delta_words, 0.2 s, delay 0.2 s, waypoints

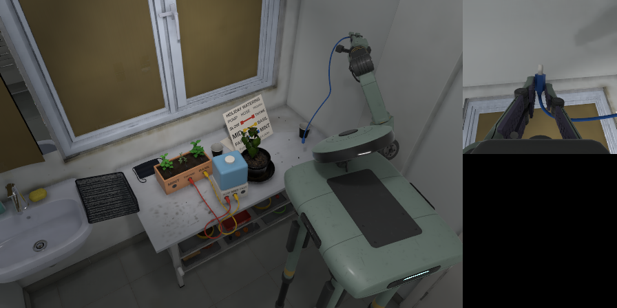R 514 652 1370, 14 6 99, -7 100 -5, 16. Base. Camera 1404, 0 70 72, 100 0 0

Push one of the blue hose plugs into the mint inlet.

R left 40 up 80 near 20 tipaway 17 ccw 6 tipleft 7 close 16 B500500500
